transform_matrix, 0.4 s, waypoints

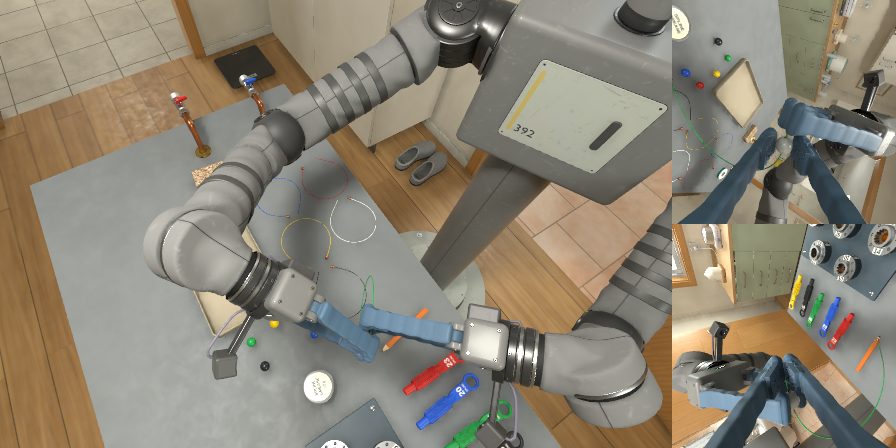R 574 -114 319, -12 83 -54, 8 -53 -84, 0. L 537 -119 321, 19 -90 -39, 25 -34 91, 19. Camera 664 -120 815, -40 -22 -89, -52 86 3
right matrix: 0.989 0.083 -0.123 0.574 0.149 -0.533 0.833 -0.114 0.004 -0.842 -0.539 0.319; gripper: 0.000
left matrix: 0.948 0.251 0.193 0.537 0.273 -0.341 -0.899 -0.119 -0.160 0.906 -0.392 0.321; gripper: 0.019

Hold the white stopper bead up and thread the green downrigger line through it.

right matrix: 0.991 0.076 -0.112 0.580 0.136 -0.534 0.835 -0.112 0.004 -0.842 -0.539 0.318
left matrix: 0.959 0.178 0.220 0.537 0.271 -0.352 -0.896 -0.119 -0.083 0.919 -0.386 0.321; gripper: 0.016
